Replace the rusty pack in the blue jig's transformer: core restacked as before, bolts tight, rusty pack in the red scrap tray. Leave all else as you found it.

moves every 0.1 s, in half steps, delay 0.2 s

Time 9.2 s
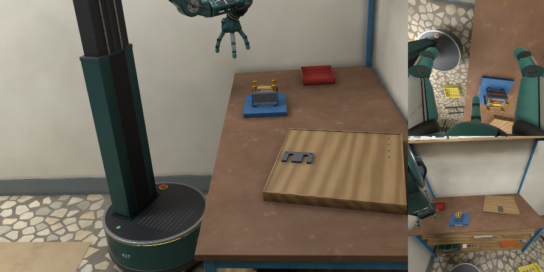C525 R516643794500600500587500450148t500416653i573542653m427542653e472580758

hold
R500488500500512500500
R500468500500532500500
R499452498500546500500
R499444498500550500500
R499448498500542500500
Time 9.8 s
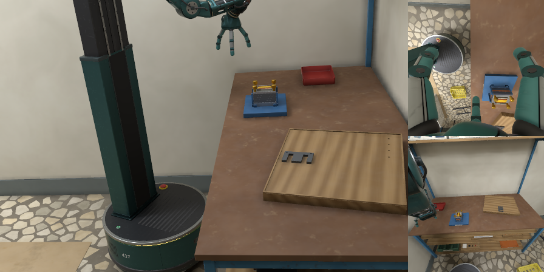C525 R516637794500600500575500434148t500416653i573542653m427542653e469582756

R500458500500530500500
R500474500501516502500
hold
R500498500
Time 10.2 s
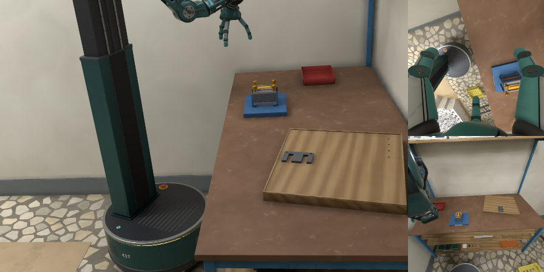C525 R516628794500600500558500418148t500416653i573542653m427542653e467584754

hold
hold
B500500506
B500500518
B500500530
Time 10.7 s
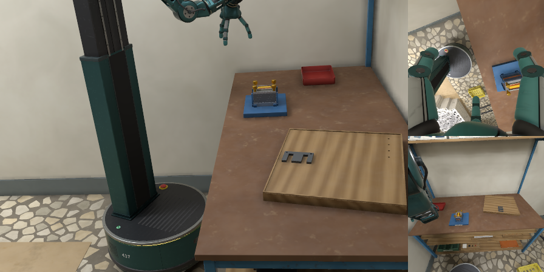C525 R516628794499600500558501418148t500416653i573542653m427542653e467584754

R499500503 B500500530
B501500518
B506500513
B516500524
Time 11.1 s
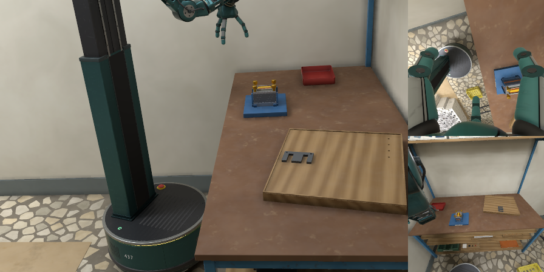C525 R512628803499600500564500423148t500416653i573542653m427542653e466584759

B528501542
R508502498500500500500 B537502556
B541502560
B539502556
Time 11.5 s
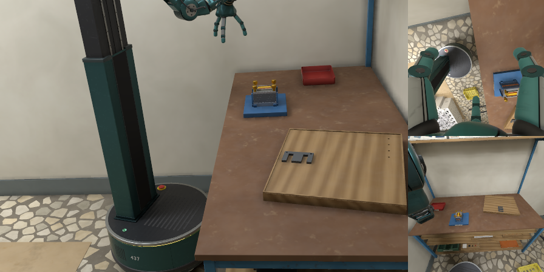C525 R512627809500600500570500429148t500416653i573542653m427542653e474584762

B532501547
B521501532
B508500514
R492496497
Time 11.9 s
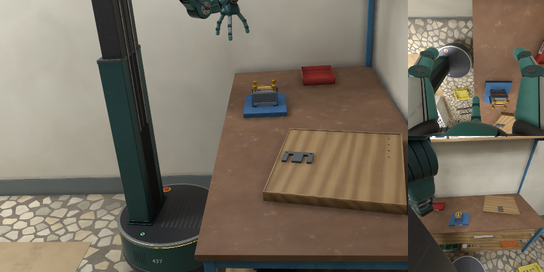C525 R517628820499600500580500441148t500416653i573542653m427542653e483584767

hold
hold
hold
hold
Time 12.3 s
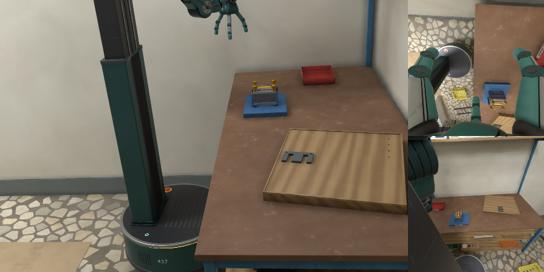C525 R515627821500600500581500442148t500416653i573542653m427542653e483584767

hold
hold
hold
R497504499
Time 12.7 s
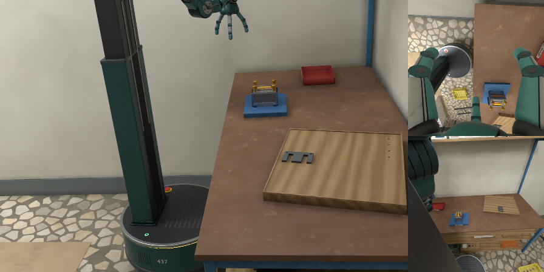C525 R516628821500600500581500442148t500416653i573542653m427542653e483584767

R502516499e500516500
R502532499e500534500
R502544499e500544500
R500554500e499544498
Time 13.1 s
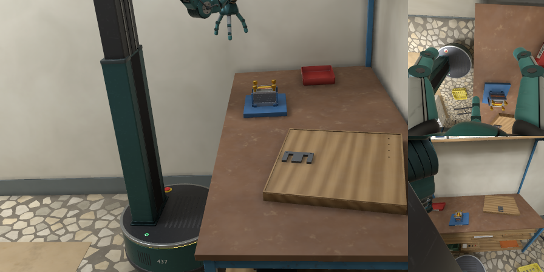C525 R516630821500600500581500442148t500416653i573542653m427542653e483588767

R498550501e500542500
R498544501e500542500
R500538500e500542500
R502540499e500542500
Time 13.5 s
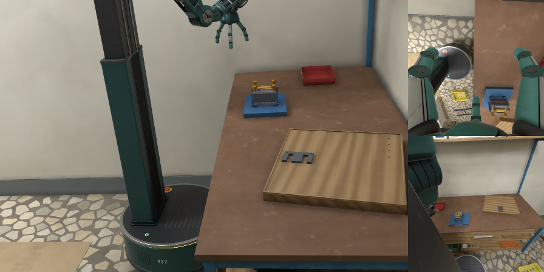C525 R516641821500600500581500442148t500416653i573542653m427542653e483597767

R502540499e500542500
R500542500e500542500
R500538500e500542500
R500528500e501540502
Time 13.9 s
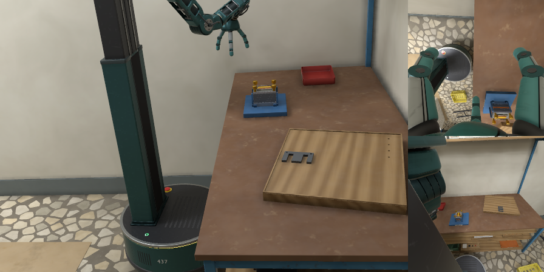C525 R516650821500600500581500442148t500416653i573542653m427542653e483606767

R500514500e501524502
hold
hold
hold
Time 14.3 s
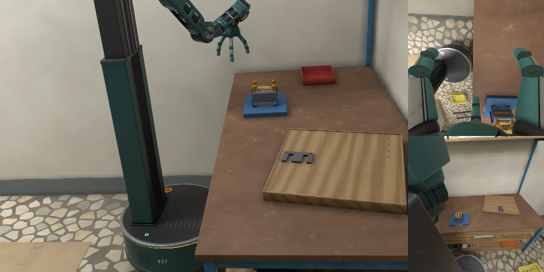C525 R516655821500600500581500442148t500416653i573542653m427542653e483612767

hold
R523500497506492490500
R548500494513482478500
R574498487520470463500
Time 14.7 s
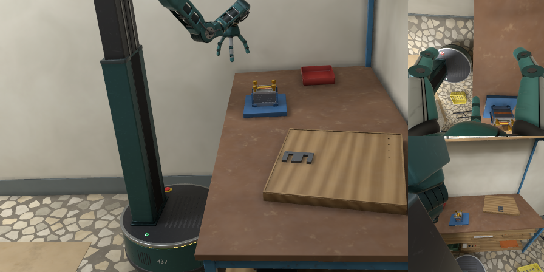C525 R518654821503600502582499443148t500416653i573542653m427542653e483611767

R591496481523462453500
R599488475521454445500
R601480469518448442500
R592474465512444440500
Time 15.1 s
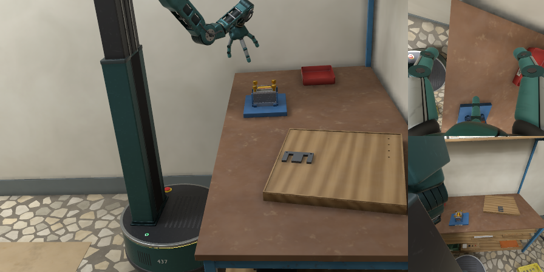C525 R537653818531593521591477465148t500416653i573542653m427542653e484614761

R581472461507440438500
R567470455501438439500
R553472449494436443500
R540474442486434446500
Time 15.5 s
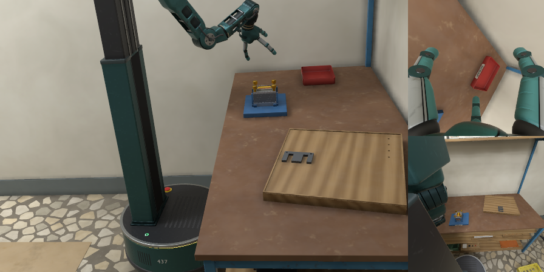C525 R555647810553571546580440502148t500416653i573542653m427542653e484616753

R527480437479434450500
R514488430474432453500
R501496421468432458500
R489502411462432465500
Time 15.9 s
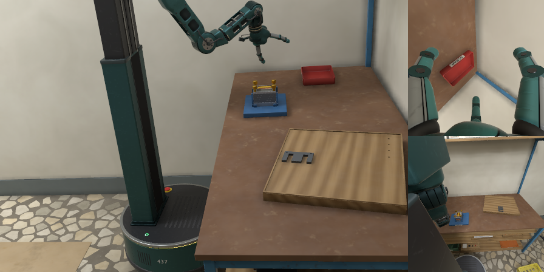C525 R562642796550559563541420543148t500416653i573542653m427542653e483619746

R482508406458434470500
R477514400454438476500
R472518400453442483500
R468518400455446491500
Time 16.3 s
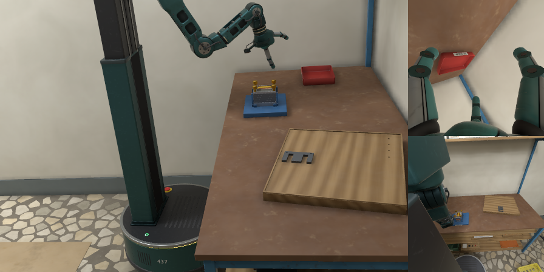C525 R558644776532569564495433574148t500416653i573542653m427542653e480621739

R466516401455452496500
R463514400457456499500
R461510401459458503500
R461508401459460507500
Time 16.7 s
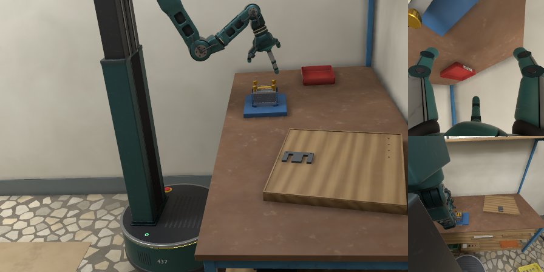C525 R550648754515587548462460584148t500416653i573542653m427542653e477622735

R460506402460462509500
R460500408463466512500
R462498416466472513500
R470498437474478511500
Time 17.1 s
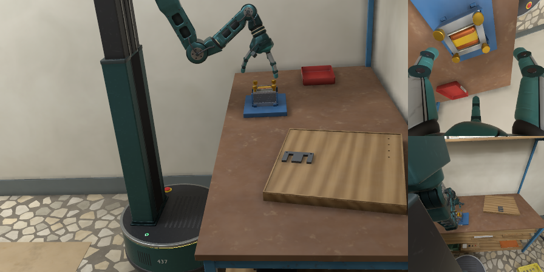C525 R541649732499597523441481579148t500416653i573542653m427542653e475623732

R480498461483486506500
R491498482
R497500495496498502500
hold
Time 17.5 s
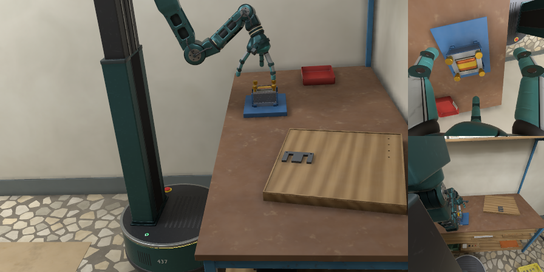C525 R536648722492599509434488574148t500416653i573542653m427542653e473624731

hold
hold
R496516513
R489532528
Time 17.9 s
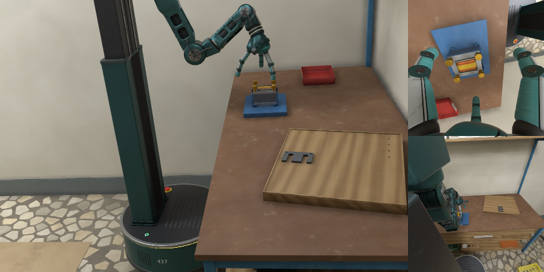C525 R536648722491599509433488574148t500416653i573542653m427542653e473624731

R488544533
R490548530
R493542517502500499500
R498532505
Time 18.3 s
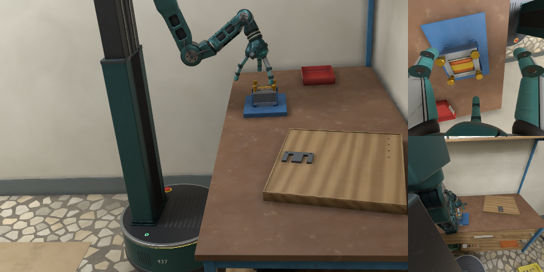C525 R534657728491599508433488574148t500416653i573542653m427542653e468626733

R513518500
R525506501
R528500506
R524498512
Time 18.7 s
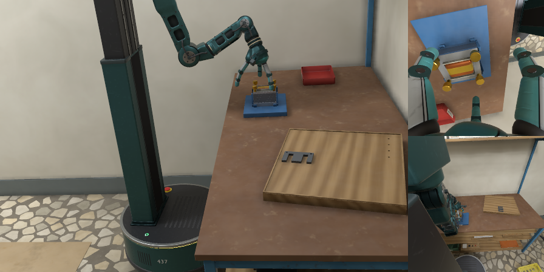C525 R536661729492599509433487574148t500416653i573542653m427542653e468626733

R518498518
R511498521
R505500522t500503501
R500500522t500505502
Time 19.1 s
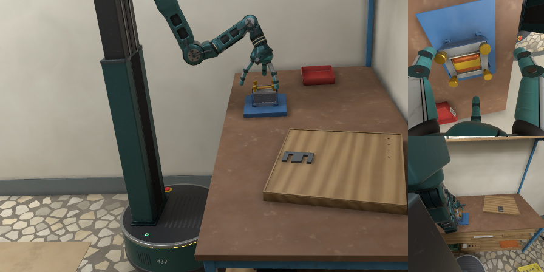C525 R541661731492599509434488574148t500412651i573542653m427542653e472625734

R496500522t500507503
R489500519t500509504
R483500515t500510504
R477500512t500511504
